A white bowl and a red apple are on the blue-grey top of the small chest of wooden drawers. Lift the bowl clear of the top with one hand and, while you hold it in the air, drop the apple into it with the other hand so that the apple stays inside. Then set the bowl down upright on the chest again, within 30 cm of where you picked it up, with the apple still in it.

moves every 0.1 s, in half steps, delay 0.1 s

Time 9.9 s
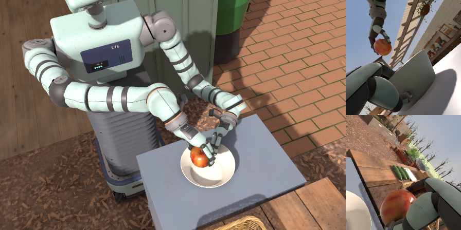C550 R506684361518597483570475433055t513507605i517575606m503574605e409654401 L520727391470567432527574561000t514463601i517452603m504451603e509741493

Lt501491496i500510496m500503499
Lt501490496
Li499511496
L497494501
L499482502
L499466502
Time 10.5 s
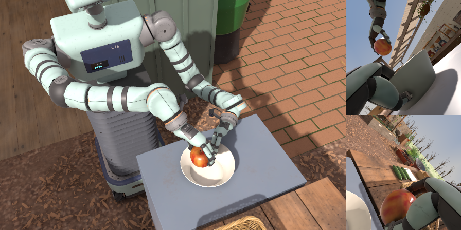C550 R506684361518597483570475433055t513507605i517575606m503574605e409654401 L520727392470567432527574561000t514463602i517453604m503452603e509741493

L496446502t501488495
L495430504
L496430502e525482482
L496442502i501508497m500505498
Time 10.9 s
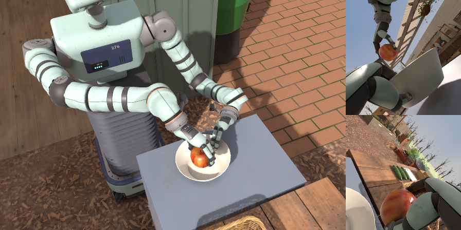C550 R507684361518597483570475433055t513507605i517575606m503574605e409654401 L521719392470567432527574562000t512464602i516454604m503451604e514738493

L497456501
L497468501
Rt500519497i500488500 L496480502
Lt504487494
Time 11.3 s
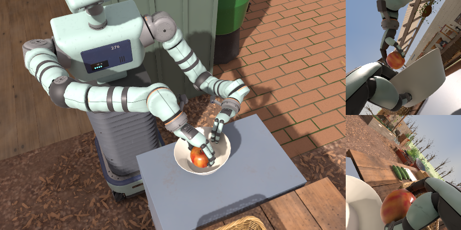C550 R506684361518597483570475433055t513507605i517575606m503574605e409654401 L520709392470567432527574562000t512464602i518455604m503451604e518735490

hold
hold
R503496530 L499496502
R509502557
